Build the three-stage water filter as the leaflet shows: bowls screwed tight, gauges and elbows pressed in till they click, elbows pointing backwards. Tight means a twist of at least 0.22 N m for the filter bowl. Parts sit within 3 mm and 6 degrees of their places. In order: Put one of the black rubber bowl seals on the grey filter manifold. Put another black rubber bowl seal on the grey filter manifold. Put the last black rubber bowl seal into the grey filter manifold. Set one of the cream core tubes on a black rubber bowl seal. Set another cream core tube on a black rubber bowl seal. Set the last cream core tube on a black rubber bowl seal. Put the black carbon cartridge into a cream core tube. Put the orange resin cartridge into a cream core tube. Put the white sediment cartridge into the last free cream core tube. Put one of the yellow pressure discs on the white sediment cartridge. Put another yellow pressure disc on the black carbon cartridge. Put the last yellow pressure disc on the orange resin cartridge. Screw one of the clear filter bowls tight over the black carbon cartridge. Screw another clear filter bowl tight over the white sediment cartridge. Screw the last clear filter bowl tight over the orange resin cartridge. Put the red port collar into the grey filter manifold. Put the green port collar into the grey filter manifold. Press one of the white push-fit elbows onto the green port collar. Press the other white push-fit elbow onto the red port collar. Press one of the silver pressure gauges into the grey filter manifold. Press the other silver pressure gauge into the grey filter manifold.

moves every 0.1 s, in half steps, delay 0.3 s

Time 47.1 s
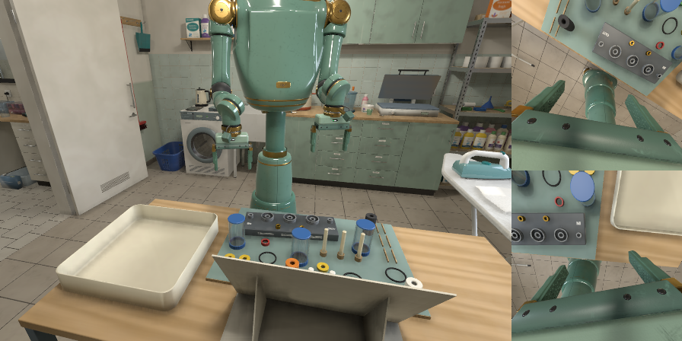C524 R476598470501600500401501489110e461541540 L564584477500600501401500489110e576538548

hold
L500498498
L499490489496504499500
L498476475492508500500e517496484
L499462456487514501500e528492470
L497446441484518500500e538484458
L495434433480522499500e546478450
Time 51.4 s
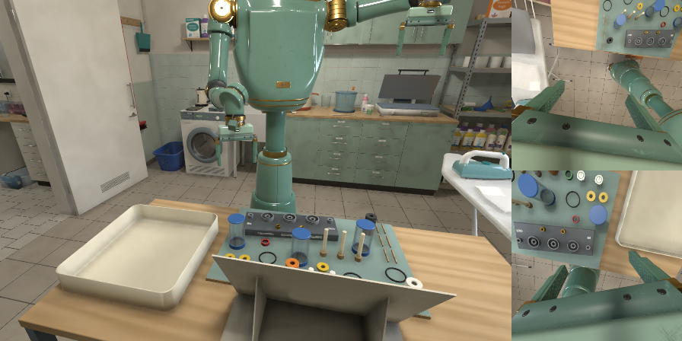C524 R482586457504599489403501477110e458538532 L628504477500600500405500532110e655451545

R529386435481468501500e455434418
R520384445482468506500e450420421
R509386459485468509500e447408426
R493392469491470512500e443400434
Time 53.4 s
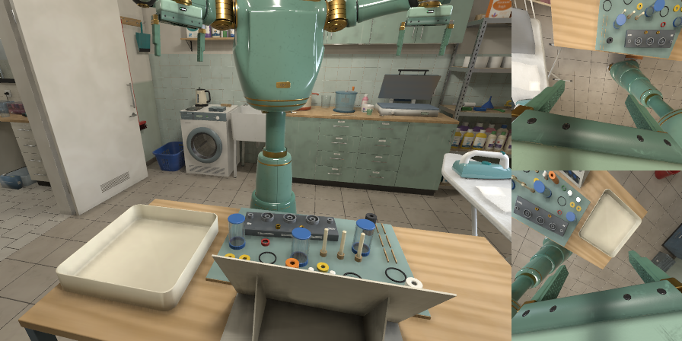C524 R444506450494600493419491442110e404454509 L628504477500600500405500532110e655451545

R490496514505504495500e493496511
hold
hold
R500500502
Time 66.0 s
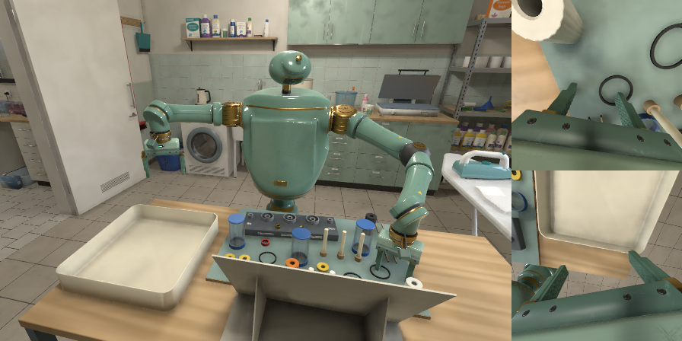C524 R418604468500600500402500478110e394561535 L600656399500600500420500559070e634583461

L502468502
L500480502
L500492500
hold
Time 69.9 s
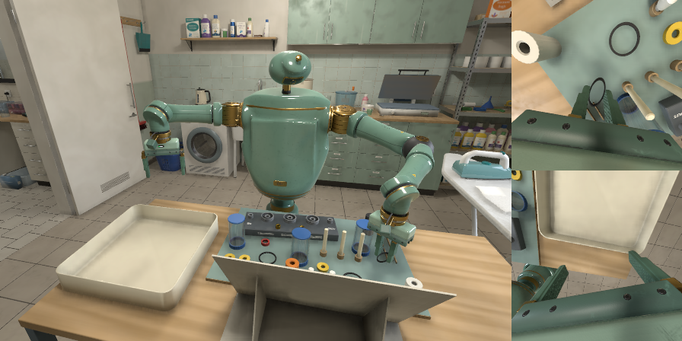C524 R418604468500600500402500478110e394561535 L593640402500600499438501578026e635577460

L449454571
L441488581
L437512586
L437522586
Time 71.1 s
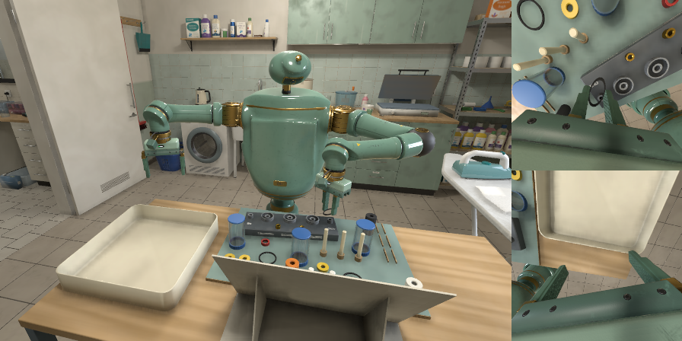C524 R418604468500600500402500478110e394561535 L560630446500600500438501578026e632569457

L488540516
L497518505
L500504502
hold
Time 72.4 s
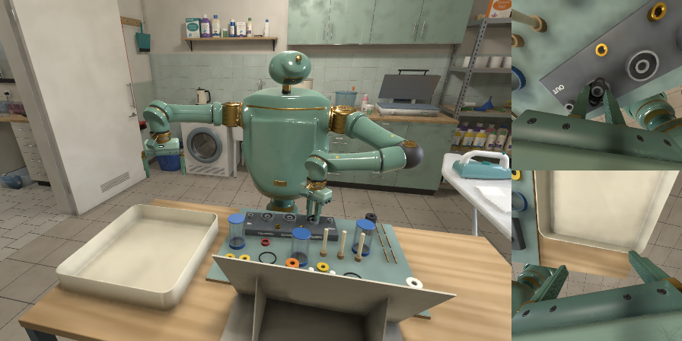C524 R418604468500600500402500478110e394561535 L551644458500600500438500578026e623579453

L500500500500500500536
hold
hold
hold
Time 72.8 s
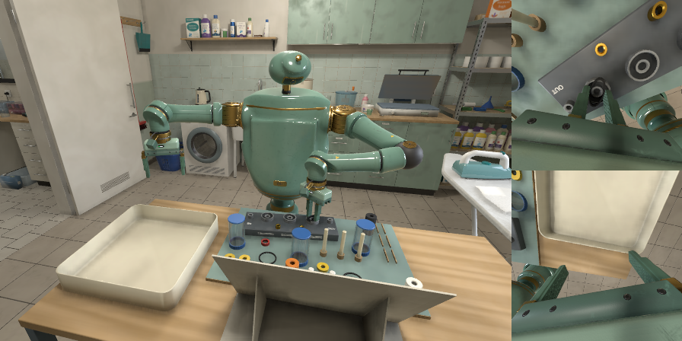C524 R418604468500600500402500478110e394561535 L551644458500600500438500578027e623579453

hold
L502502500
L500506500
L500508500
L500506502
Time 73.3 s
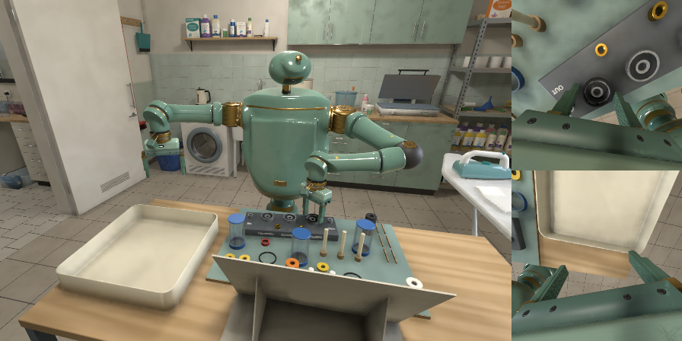C524 R418604468500600500402500478110e394561535 L551645458500600500438500578062e623579453

L502506502
L500506500
L500506500
L500506500
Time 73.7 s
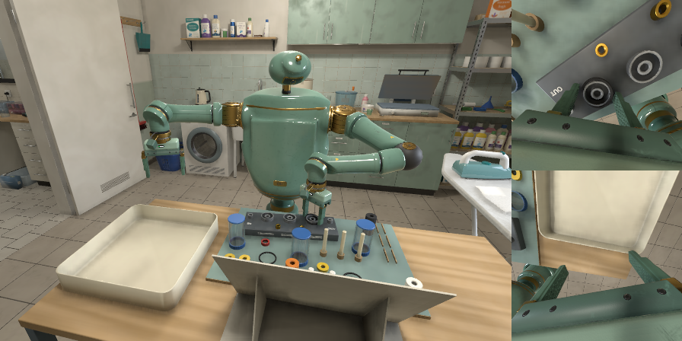C524 R418604468500600500402500478110e394561535 L551646458500600500438500578062e623580453

hold
hold
hold
hold
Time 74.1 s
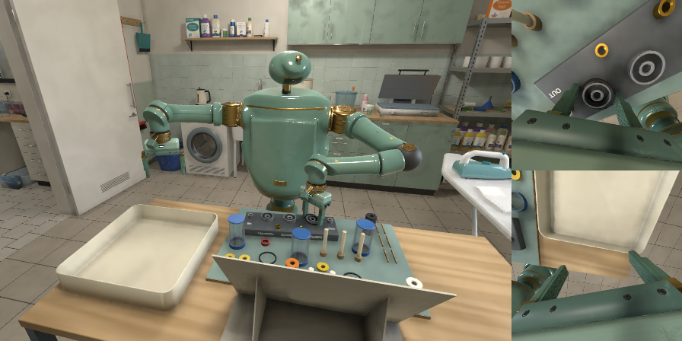C524 R418604468500600500402500478110e394561535 L551648458500600500438500578062e623581453

hold
hold
hold
hold
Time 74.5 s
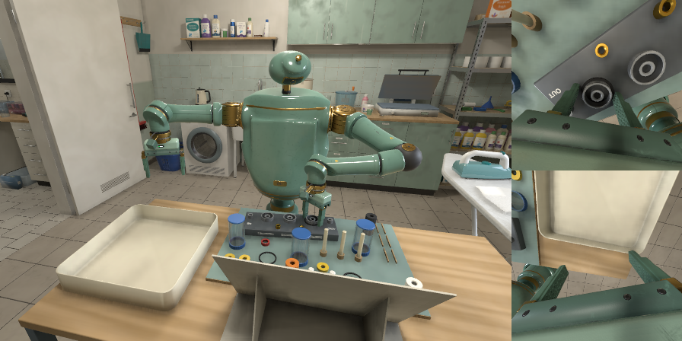C524 R418604468500600500402500478110e394561535 L551648458500600500438500578062e623581453

hold
L498474500500500500508
L493448494
L480430481
L462426467
L445438453
L434454440
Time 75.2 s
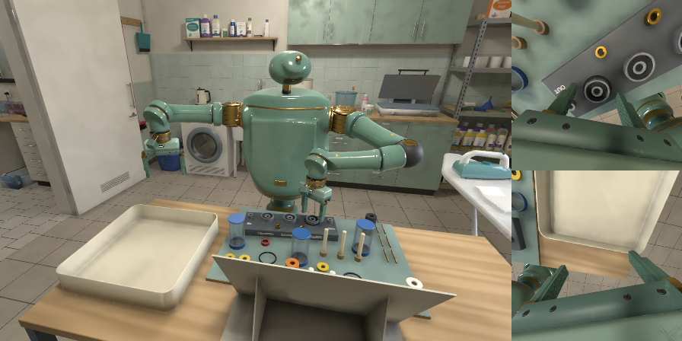C524 R418604468500600500402500478110e394561535 L550640457500600500438500578070e622577452

L427468434
L425474432
L425476432
L425476432
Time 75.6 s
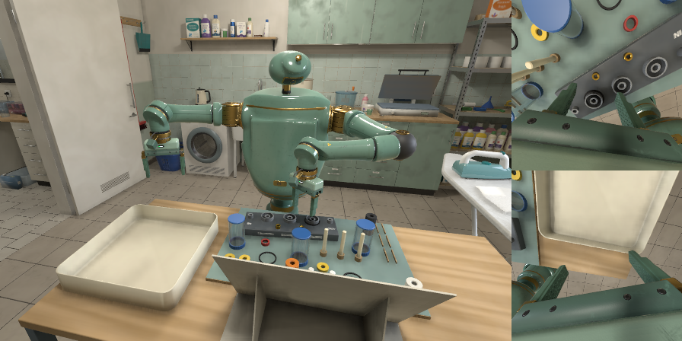C524 R418604468500600500402500478110e394561535 L538628445500600501438500578070e612568447

L425486432
L427502432
L434532440
L447562451
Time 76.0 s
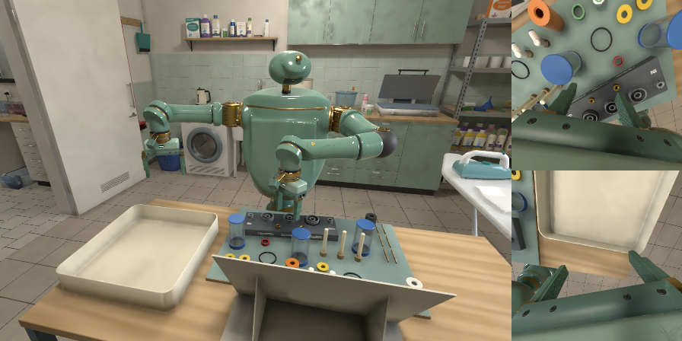C524 R418604468500600500402500478110e394561535 L521623430500600501438500578070e594566444

L468586468
L485596484
L495584495
L500562500
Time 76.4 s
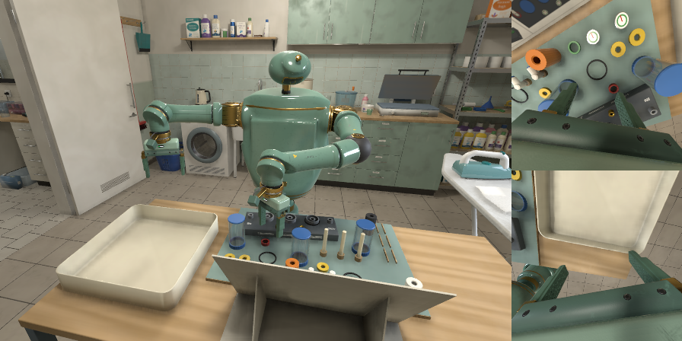C524 R417604468500600500402500478110e394561535 L509630419501600501438499578070e576571445

L502534500
L502512500
hold
hold
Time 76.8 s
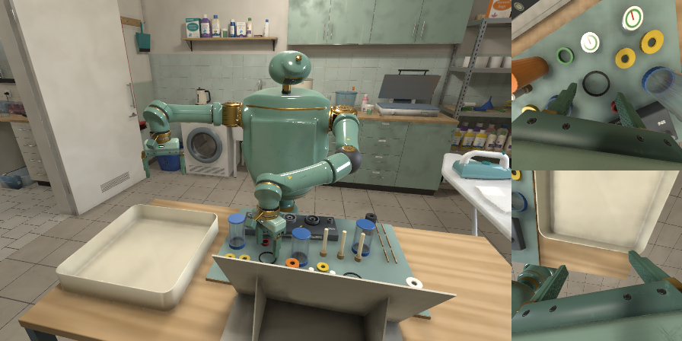C524 R418604468500600500402500478110e394561535 L507648417500600500438500578070e572581448

L500518500
L500534500
L500536500
L500526500
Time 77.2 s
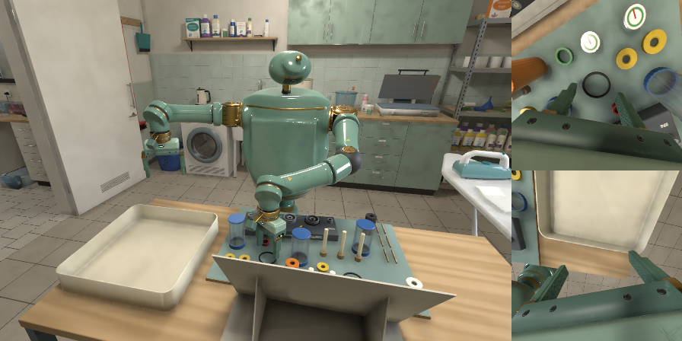C524 R418604468500600500402500478110e394561535 L507649417500600500438500578070e572582448

L500514500
hold
hold
L502498502500500500460
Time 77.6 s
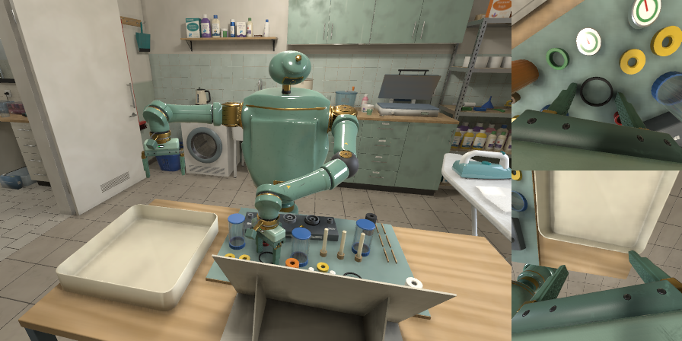C524 R418604468500600500402500478110e394561535 L507656417500600500438500578070e570586449

L502498502500500500460
L500500500500500500464
hold
L500496502
L501476504
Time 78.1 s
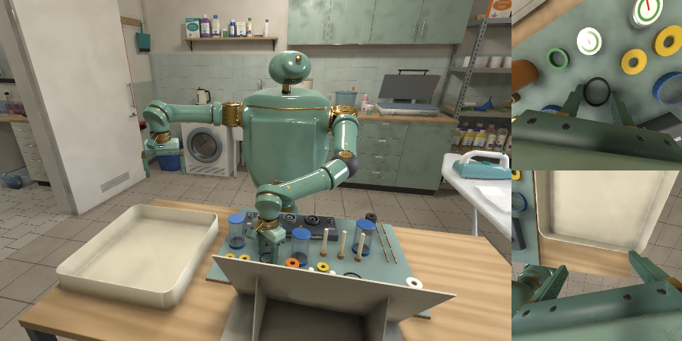C524 R418604468500600500402500478110e394561535 L507656417500600500438500578031e571586449

L502454511500500500495
L501442539
L503444566
L505458587
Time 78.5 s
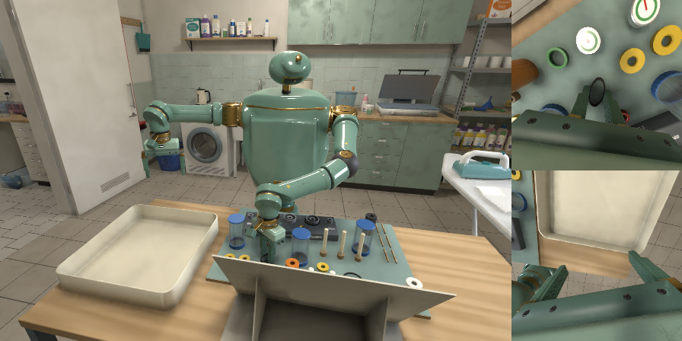C524 R417604468500600500402500478110e394561535 L507654417500600500438500578026e571585449

L507474598
L506482600
L506482602
L505482604
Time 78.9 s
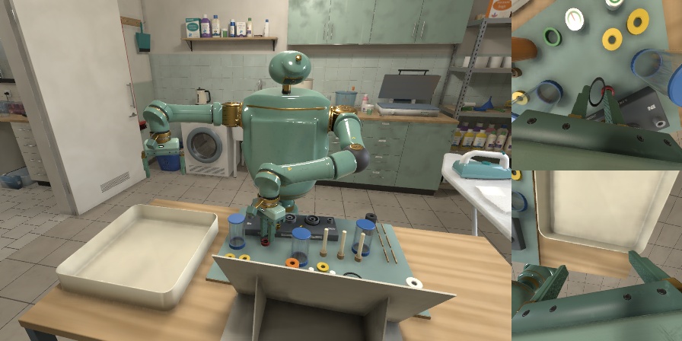C524 R418604468500600500402500478110e394561535 L507643430500600499438501578026e578579446

L505486597
L504502575
L502516548
L501516523
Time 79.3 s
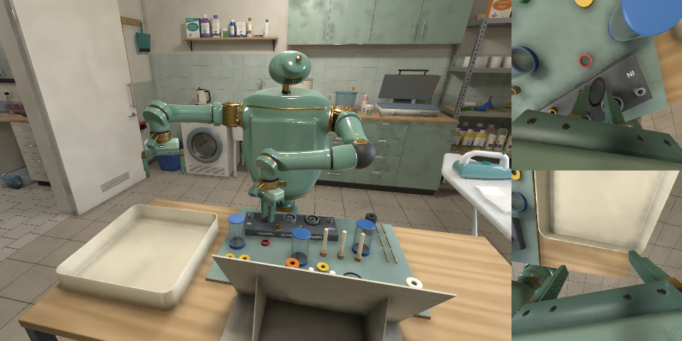C524 R418604468500600500402500478110e394561535 L509639451500600499438500578026e580575445

L500506508
hold
hold
L500508502
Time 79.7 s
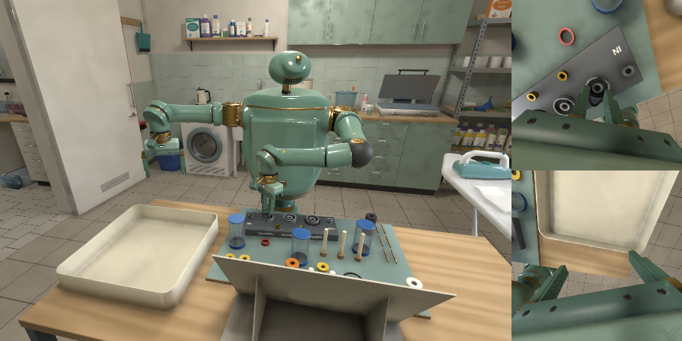C524 R418604468500600500402500478110e394561535 L509641462500600500438500578026e578575445

L498516502
L498516500e500520502
L500512500
L502506500
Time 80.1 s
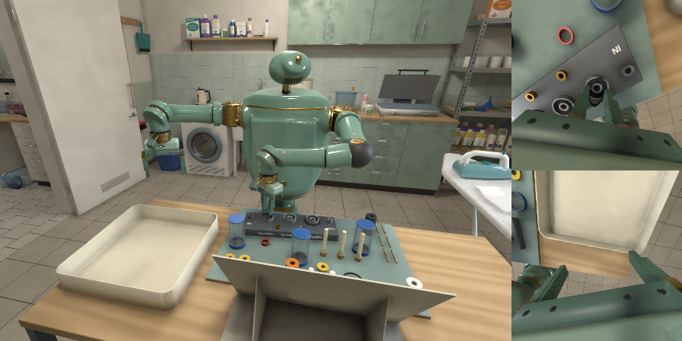C524 R418604468500600500402500478110e394561535 L509642463500600500438500578026e578575445

hold
hold
L500500500500500500536
hold
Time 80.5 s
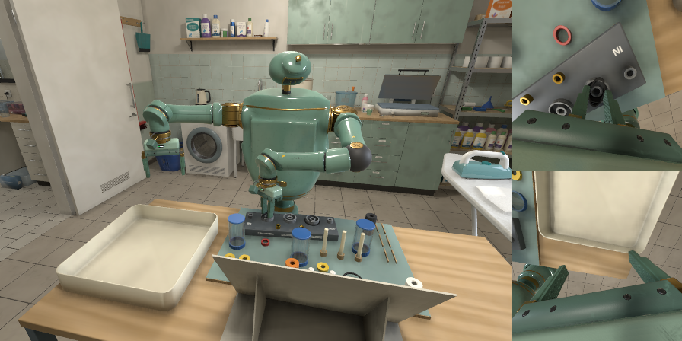C524 R418604468500600500402500478110e394561535 L509644463500600500438500578026e578578446

hold
hold
hold
L500502502
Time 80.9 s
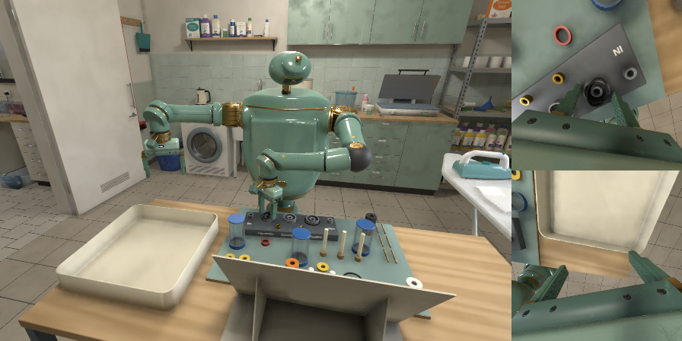C524 R418604468500600500402500478110e394561535 L509644463500600500438500578062e578578446

L500506502
L500508500
L502506500
L502506502
L500506502
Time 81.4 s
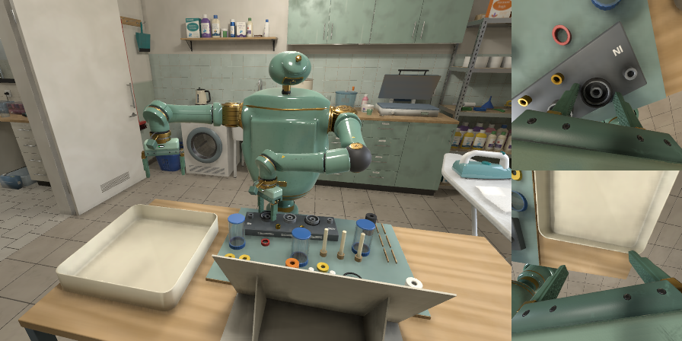C524 R418604468500600500402500478110e394561535 L509645463500600500438500578062e578579446

L500506500
L500506500
hold
hold
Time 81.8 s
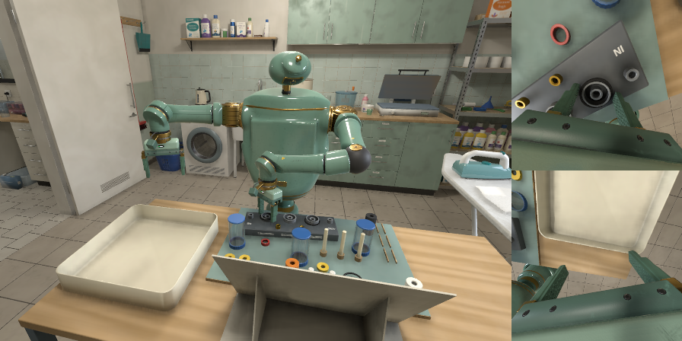C524 R418604468500600500402500478110e394561535 L509647463500600500438500578062e578580446

hold
L502472498498500500508
L508444494
L520424482500498500500
L535420465502496500500
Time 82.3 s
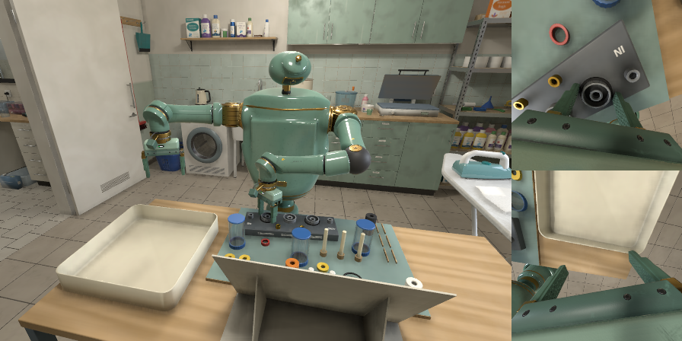C524 R418604468500600500402500478110e394561535 L509648463500600500438500578062e578580446

L549434446500494500500
L561456430500492500500
L569476421500492500500e575496503
L571490420500492498500
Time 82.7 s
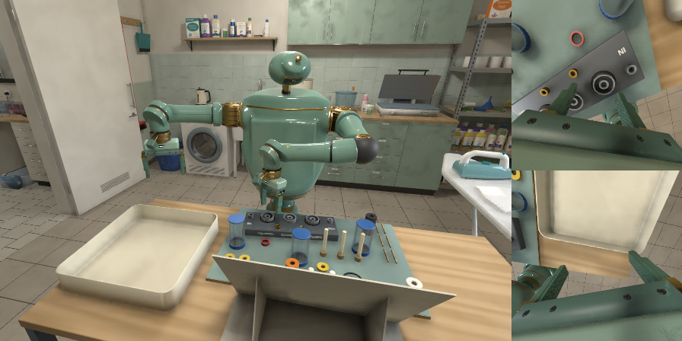C524 R417604468500600500402500478110e394561535 L513633459500600500437500577070e583569444

L571496420500490498500
L569496419500490500500
L569496419500492500500
L571496420498492500500
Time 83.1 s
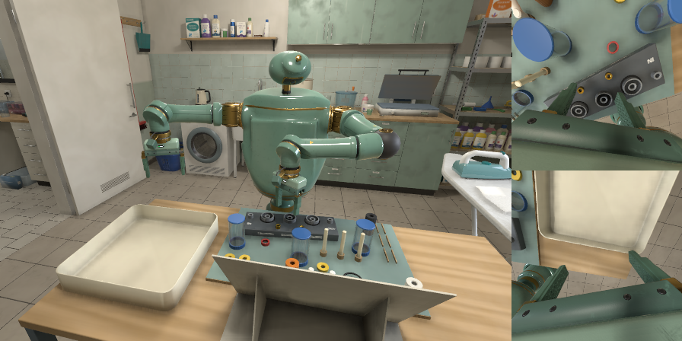C524 R418604468500600500402500478110e394561535 L527627442500600500432500574070e599567445

L572496418498490500500
L571496420500490500500
L569498419500490500500
L569504419498492498500
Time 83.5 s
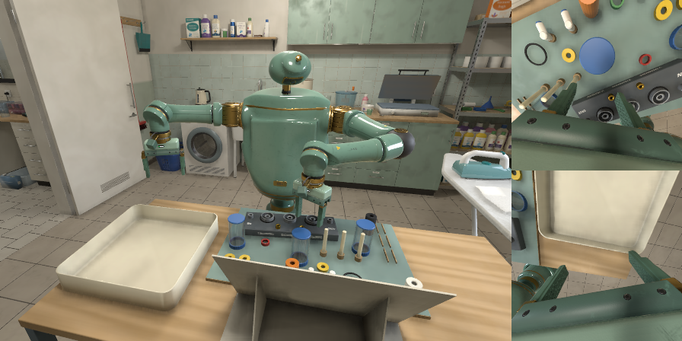C524 R418604468500600500402500478110e394561535 L540626427500600501428499569070e611567447

L566522425498492498500
L559542431498492500500
L545568447498494500500
L531584464498496500500
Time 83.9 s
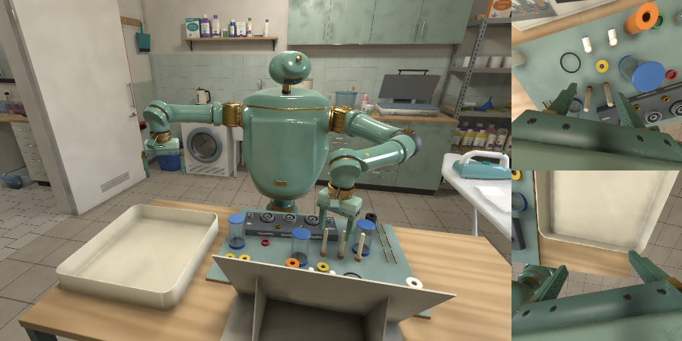C524 R418604468500600500402500478110e394561535 L558626407500600501423500564070e616568449

L515580481
L504564493
L498536500
L498512502
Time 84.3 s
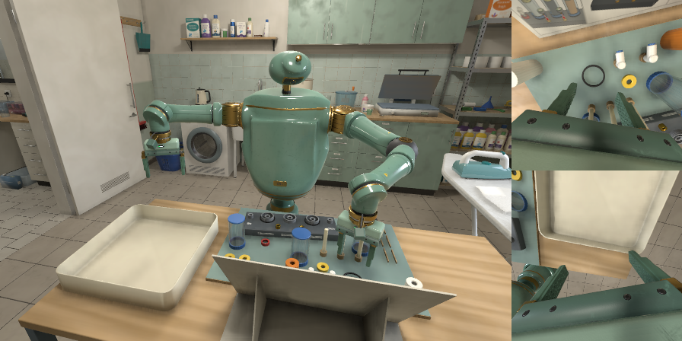C524 R418604468500600500402500478110e394561535 L568640395500600501420500560070e615576449

hold
hold
L500518500
L500536500
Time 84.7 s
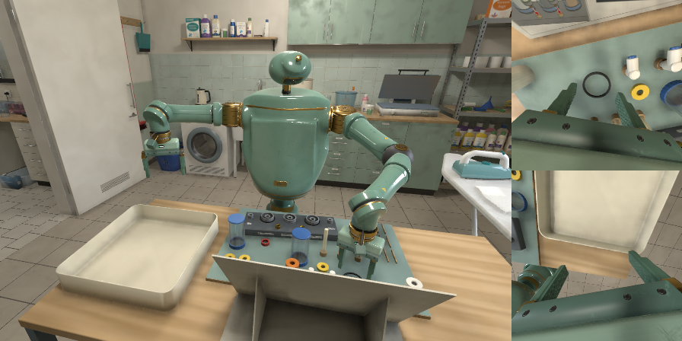C524 R418604468500600500402500478110e394561535 L569649394500600500420500560070e613581449

L500538502
L500526500
L500512502
L500504502
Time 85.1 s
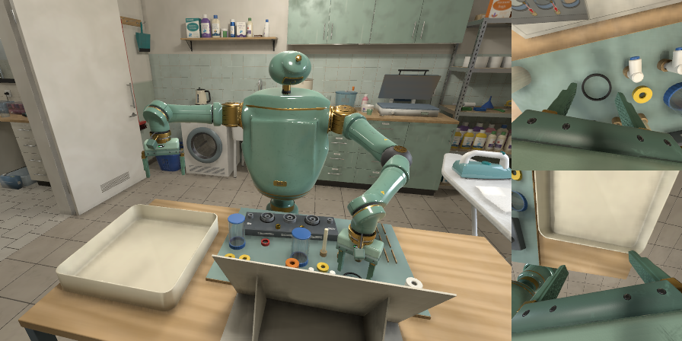C524 R418604468500600500402500478110e394561535 L569651394500600500420500560070e612583450

hold
hold
L500498500500500500460
L500498500500500500460
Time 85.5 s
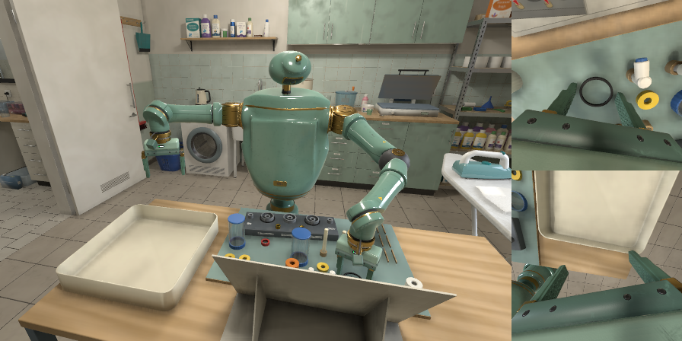C524 R418604468500600500402500478110e394561535 L569656394500600500420500560070e612585450

L500498500500500500465
hold
L502496500
L502472500
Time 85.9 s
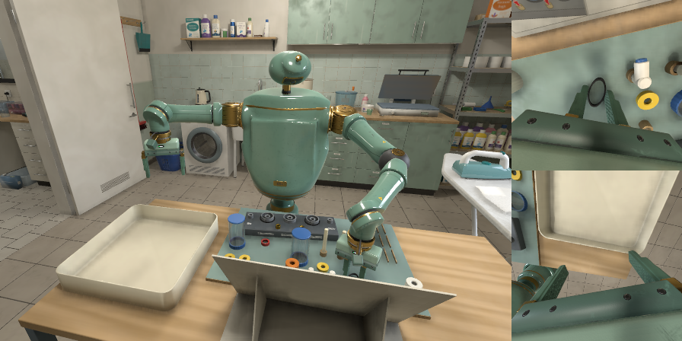C524 R418604468500600500402500478110e394561535 L569656394501600500420501560026e611585450

L500442502
L497416505
L495400511
L486400528
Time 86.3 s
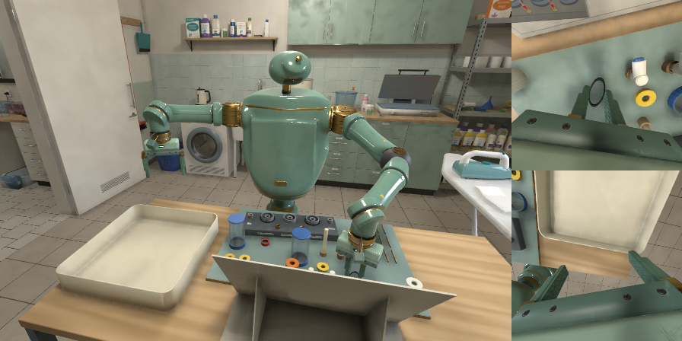C524 R418604468500600500402500478110e394561535 L569652393500600500420500560026e612584450

L475410548
L461434571
L454462586
L448484595
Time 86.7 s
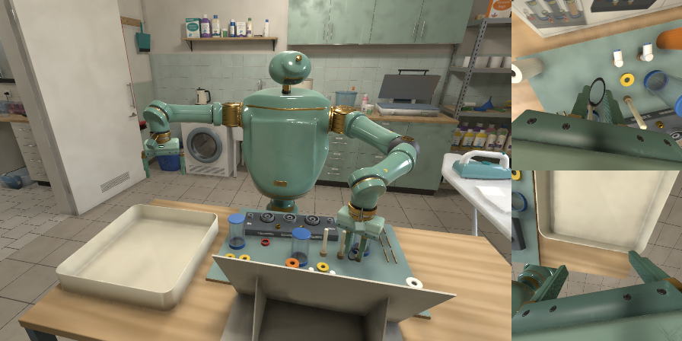C524 R418604468500600500402500478110e394561535 L566632398500600499420501560026e617574449

L445500596502500500500
L445506596
L443508598
L445508598
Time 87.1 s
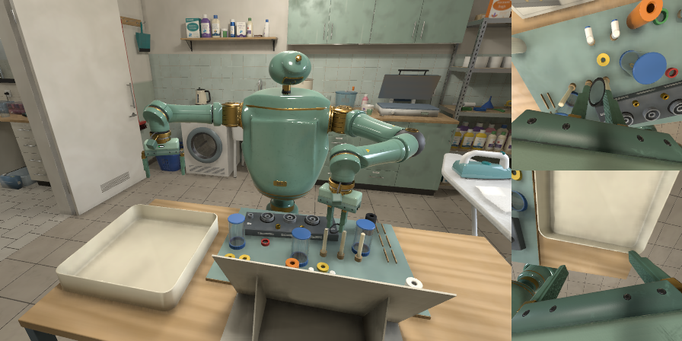C524 R418604468500600500402500478110e394561535 L556625416500600499420501560026e620568450

L443508600
L445508598
L445512596
L449530589
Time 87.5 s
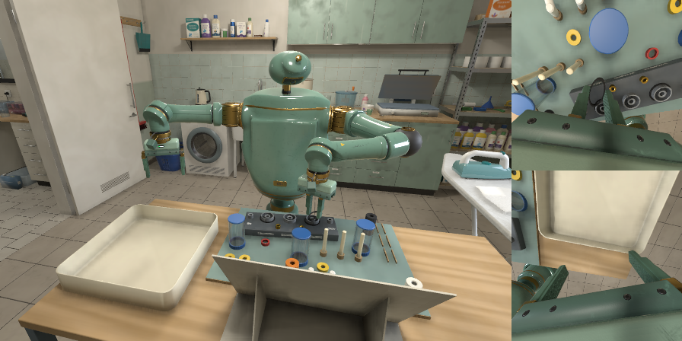C524 R418604468500600500402500478110e394561535 L544626436500600499420501560026e616566449

L456550576
L472560549
L488556524
L496534507
